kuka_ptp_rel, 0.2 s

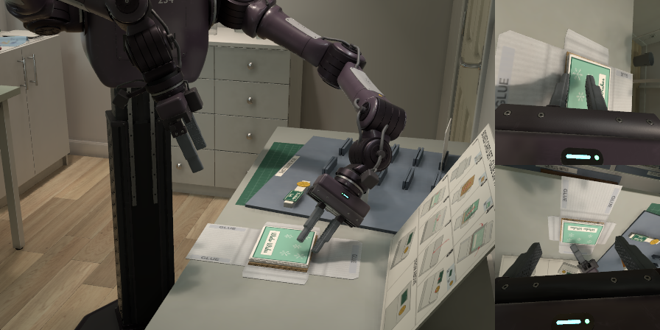R joints 119 24 -119 98 -45 21 99, 527 3 203, 12 37 -92, -95 31 0, 110. L joints 54 44 -59 63 -59 17 -101, 617 196 37, 25 -69 -68, -42 -71 57, 24. Torso joints 734. Base. Camera 1597 -277 600, -88 31 -36, 33 94 2

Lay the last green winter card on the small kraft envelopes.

R: PTP_REL {A1 -0.02, A2 -0.03, A3 -0.01, A4 -0.06, A5 0.00, A6 0.03, A7 -0.02}
L: PTP_REL {A1 0.44, A2 -0.19, A3 -0.24, A4 -0.83, A5 -0.26, A6 0.36, A7 -0.38}
